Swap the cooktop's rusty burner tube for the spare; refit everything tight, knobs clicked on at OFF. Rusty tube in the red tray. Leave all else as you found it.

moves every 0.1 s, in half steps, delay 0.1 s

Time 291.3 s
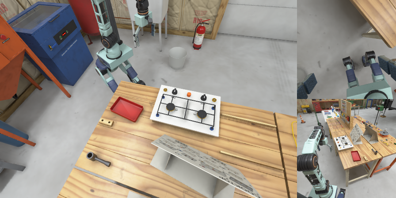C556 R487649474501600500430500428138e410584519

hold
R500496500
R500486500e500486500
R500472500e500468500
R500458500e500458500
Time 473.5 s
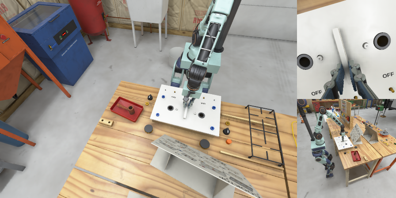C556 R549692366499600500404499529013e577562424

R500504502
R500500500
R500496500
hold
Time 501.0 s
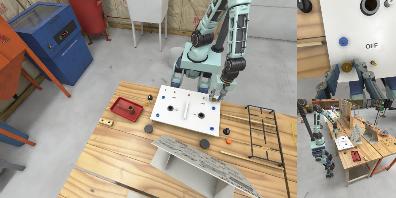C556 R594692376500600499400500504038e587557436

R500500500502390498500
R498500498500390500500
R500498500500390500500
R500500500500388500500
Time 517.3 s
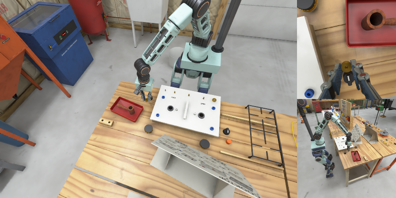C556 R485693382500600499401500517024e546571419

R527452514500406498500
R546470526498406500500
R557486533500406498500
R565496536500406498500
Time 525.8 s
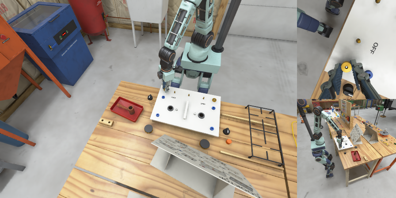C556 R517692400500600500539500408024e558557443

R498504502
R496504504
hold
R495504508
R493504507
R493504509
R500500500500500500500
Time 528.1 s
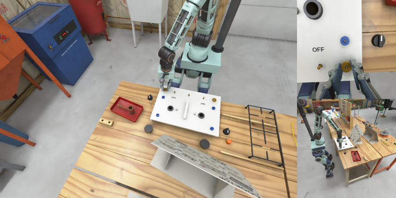C556 R517692400501600500402501519024e562557439

R498502500500610502500
R498502500502612500500
R498502500502614500500e516504481
R498502500500614502500
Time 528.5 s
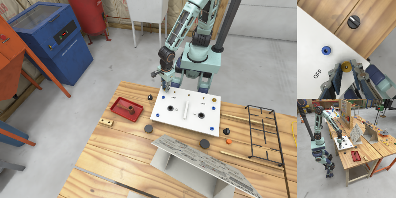C556 R517692400501600500450500586024e564558437

R498502500502612502500
R498502500502612500500
R498502500502610502500
R498502500500610502500
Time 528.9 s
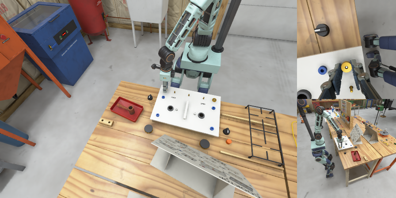C556 R517692400501600500532500595024e567559433

R498502500500612502500
R498502500502614500500
R498502500502612500500e527510468
R498502500502612502500
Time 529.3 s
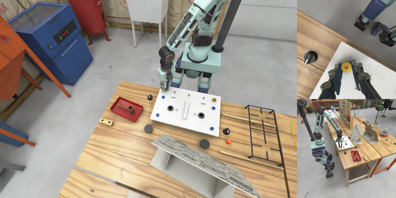C556 R517692400501600500596499529024e572560428

R498502500502612502500
R498500500502604502500
R498500500500566502500
R498500500500524500514
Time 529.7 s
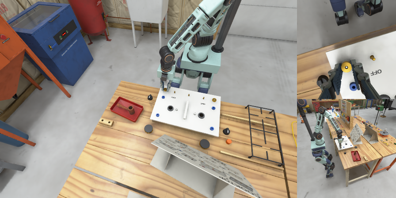C556 R517693400500600500593500462024e577562423

hold
hold
hold
R502502500500492500500
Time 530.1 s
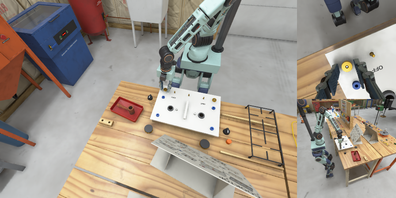C556 R516692400500600500591500458038e577563422

R502502500500452500500
R500500500500410500500
R500500500500392500500
R500500500500390500500
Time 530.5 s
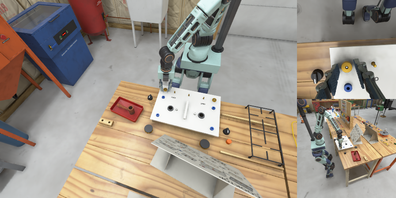C556 R516693400500600500600500503038e575562425

R500500500498390500500
R500498500498388500500
R500498500500388500500
R500500500500390500500
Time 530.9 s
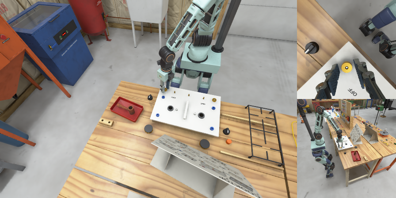C556 R517692400500600500564500577038e570559431

R500500500500390498500
R500500500500388498500
R500500500498388500500
R500500500498390500500
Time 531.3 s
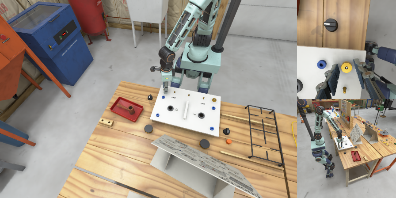C556 R516693400500600500485500599038e566558434

R500500500500390500500
R500500500500390500500
R500500500500390498500
R500500500500390498500
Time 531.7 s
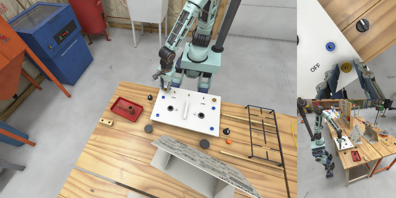C556 R517693400500600500416500555038e564558438

R500500500500388500500
R500500502500390500500
R500500500500390500500
R500500500500390498500
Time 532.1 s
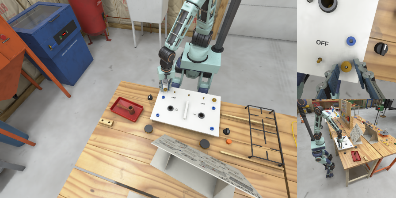C556 R517692401500600500404500473038e561557440

R500500500500390498500
R500500500498388500500
R500500500498390500500
R500500500500392500500
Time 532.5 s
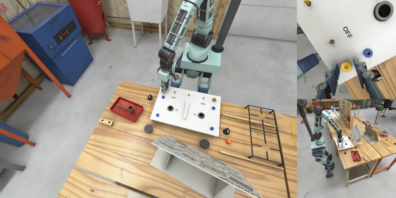C556 R517692400500600500456500410038e559557442

R500500500500390500500
R500500500500396498474
R500500502500436498500
R500500500500478500500
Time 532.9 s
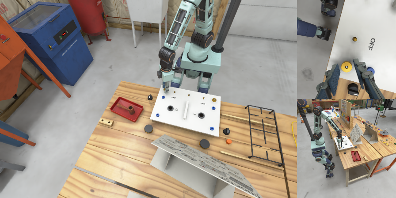C556 R516692400500600500531500405032e557557444

hold
hold
hold
R500500502500500500500
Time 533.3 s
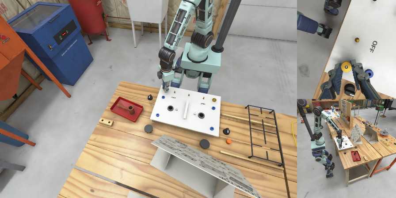C556 R516692400500600500535500406023e557557444

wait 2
R500500500500548500500
R500500500500594500500
R500500500500610500500
R500500500500610502500
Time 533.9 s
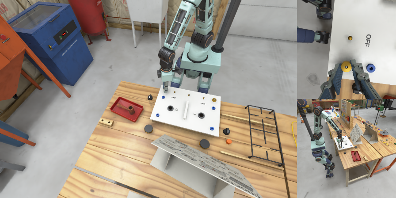C556 R516692400500600500500500400023e558557443

R500500500502610502500
R500500498502610500500e513500485
R500500498500610500500
R500500498500610500500
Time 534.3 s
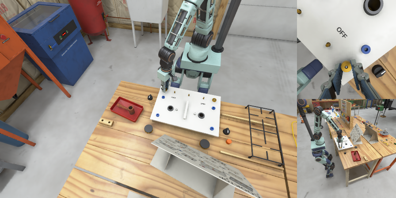C556 R517692400500600500425500433023e560557441

R500500498500610500500
R498500498502612500500
R498500498502612500500
R498500498500612502500
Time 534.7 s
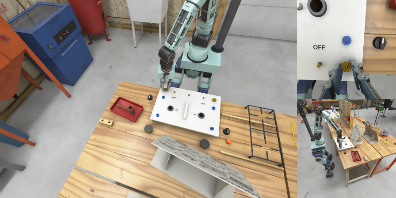C556 R517693401500600500401500511023e562558439

R498500498500610502500
R498500498500612502500
R498500498502610502500
R496500498502612502500
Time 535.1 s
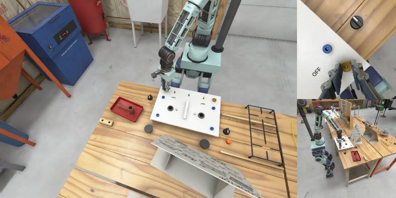C556 R517693401500600500443501582023e564558437

R496500498502612502500e518504479
R496500498502610502500
R496500498502610502500
R496500500502610502500
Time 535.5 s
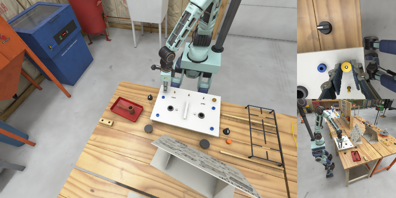C556 R517693400500600500524500597023e567559433

R496500500502610500500
R496500500502612500500
R498500500502610502500
R498500500502612502500
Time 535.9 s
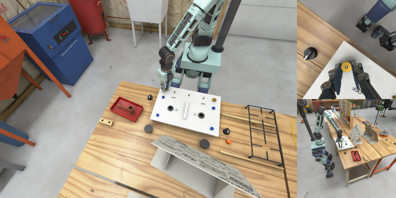C556 R517693400500600500588500547023e571560429

R498500500502610500500e529514464
R498500500502602500500
R498498500502566500500
R498498500500522500515
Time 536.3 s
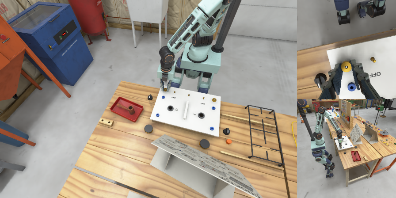C556 R517693400500600500594500467023e577562423

hold
hold
R502502500
R502502500502492500500
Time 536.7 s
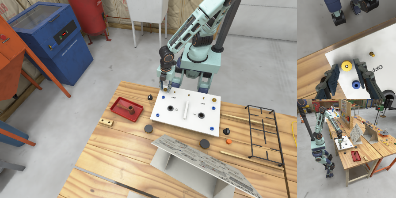C556 R516692400500600499591500458038e577563422

R502500500502452500500
R500500500500410500500
R498500502498392500500
R500500502498390500500
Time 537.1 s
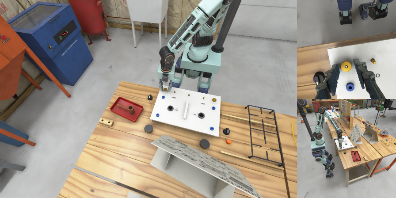C556 R517693400500600500600500492038e575562424

R502500500500388500500
R500500500500390500500
R500500500500390500500
R500500500500388498500
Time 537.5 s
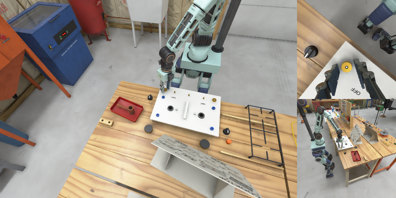C556 R517693400500600500572500569038e570559430

R500500500500390498500
R498500500498390500500
R500500500498388500500
R502500500500388498500
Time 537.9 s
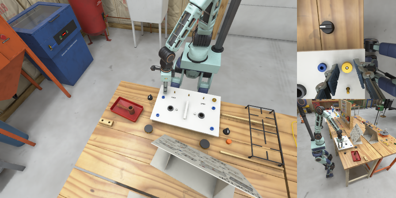C556 R516693400500600500497500600038e566558434

R500500500500390498500
R500500500500390500500
R500500500500390500500
R500500500500388500500
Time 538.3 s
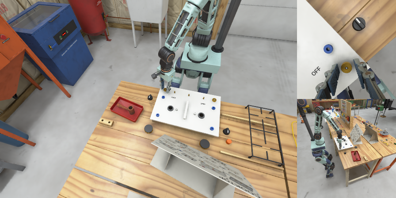C556 R516693400500600500423500564038e563558437

R500500500498390498500
R500500500500390498500
R500500500500390500500
R500500500500388500500
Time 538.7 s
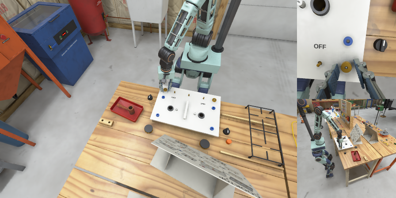C556 R516693400500600500401500485038e561558439

R500500502498388500500
R500500500498390498500
R500500500500390500500
R500500500500390500500
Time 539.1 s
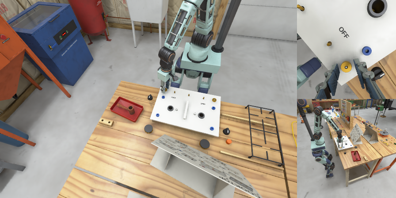C556 R517693400500600500446500416038e559557442

R500500500500390500500
R500500500500396498474
R500500500500436498500
hold
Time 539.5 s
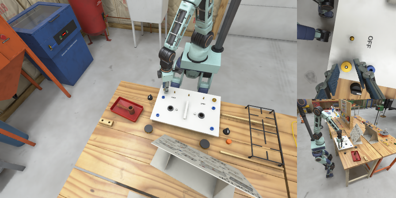C556 R517693400500600500526500403038e557557443

R500500500500498500500
hold
hold
hold
